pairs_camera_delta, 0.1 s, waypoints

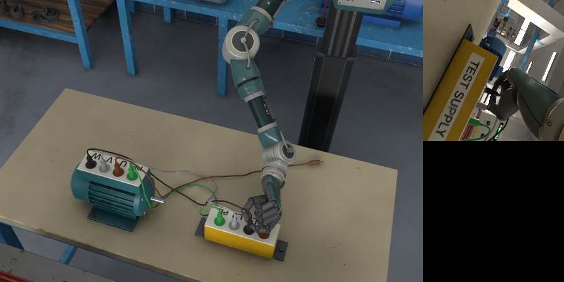R 90 213 1225, -81 55 -23, 56 57 -60, 2, tips 17 34 106, 19 57 108, 6 45 63, -10 43 56, -22 42 51. Base. Camera 1163, 0 -67 -75

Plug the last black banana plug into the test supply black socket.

position x=+0 y=+0 z=+1 rotation rx=+0.2 ry=-0.5 rz=+0.5 grip=-2 thumb thumb_x=+2 thumb_y=+10 thumb_z=-5 index index_x=+1 index_y=-11 index_z=-7 middle middle_x=+0 middle_y=+0 middle_z=+0 ring ring_x=+0 ring_y=-1 ring_z=+1 little little_x=+0 little_y=+0 little_z=+0 | base forward=+0 left=+0 turn_left=+0.0
